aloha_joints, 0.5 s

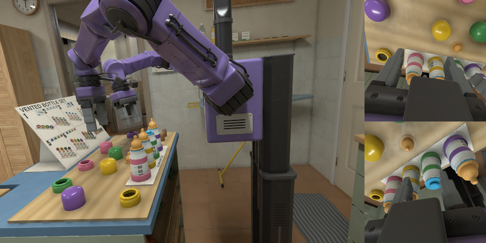R joints 121 21 68 96 104 95 -120, 421 -9 169, -23 9 -97, -40 -91 1, 49. L joints 140 34 49 103 -24 -92 78, 478 154 201, -1 0 -100, 3 -100 0, 72. Torso joints 730. Base. Camera 137 784 344, 10 -97 -23, -99 -8 -8
[2.451, 0.589, 0.860, 1.793, -0.415, -1.604, 1.370, 0.77, 2.118, 0.365, 1.194, 1.683, 1.821, 1.656, -2.101, 0.52, 0.730, 0.000, 0.000, 0.000]

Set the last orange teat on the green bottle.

[2.297, 0.534, 0.784, 1.518, -0.465, -1.552, 1.382, 0.77, 1.941, 0.232, 1.144, 1.566, 1.777, 1.492, -2.043, 0.52, 0.730, 0.000, 0.000, 0.000]
